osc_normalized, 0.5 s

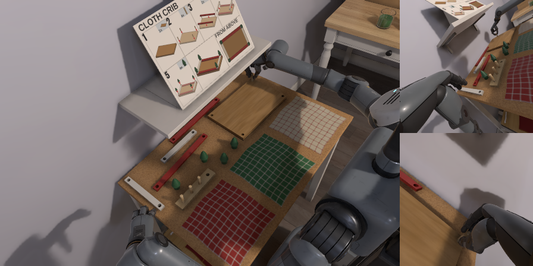R 753 -387 56, 6 1 -100, 100 6 6, 9, tips 17 34 124, 25 59 125, 6 60 125, -13 40 67. L 483 487 147, 20 -16 -97, -78 57 -26, 96, tips 17 13 122, 29 -106 123, 6 -107 125, -18 -107 121. Base. Camera 65 584 1058, 49 -41 -77, -72 -69 -9

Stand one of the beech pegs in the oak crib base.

[0.000, 0.000, 0.000, 0.000, 0.000, 0.000, 1.00, 0.005, 0.075, -0.028, -0.004, -0.040, -0.014, 0.000, -0.036, -0.014, 0.000, -0.004, -0.013, 0.000, 0.000, 0.000, 0.000, 0.000, 0.000, -1.00, 0.000, 0.000, 0.000, 0.000, 0.000, 0.000, 0.000, 0.000, 0.000, 0.000, 0.000, 0.000, 0.000, 0.000, 0.000]
